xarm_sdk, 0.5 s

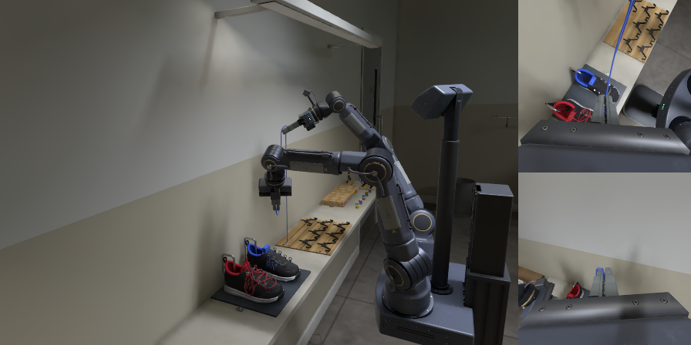R 551 11 560, 81 35 -47, 39 -92 0, 2. L 507 202 311, 19 -42 -88, -91 -42 0, 2. Base. Camera -31 1286 719, 47 -85 -23, -88 -48 -4
right.set_servo_cartesian([551.3, 11.2, 560.3, -179.5, -62.1, 22.6])
right.set_gripper_position(15)
left.set_servo_cartesian([506.8, 201.9, 310.6, 179.9, -27.8, -65.2])
left.set_gripper_position(16)
base.move(0.0, 0.0, 0.0)

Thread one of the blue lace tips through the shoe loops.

right.set_servo_cartesian([526.1, -7.4, 566.9, -179.4, -60.9, 19.9])
right.set_gripper_position(0)
left.set_servo_cartesian([509.4, 178.7, 335.9, 181.6, -31.6, -58.4])
left.set_gripper_position(0)
base.move(0.0, 0.2, 0.0)
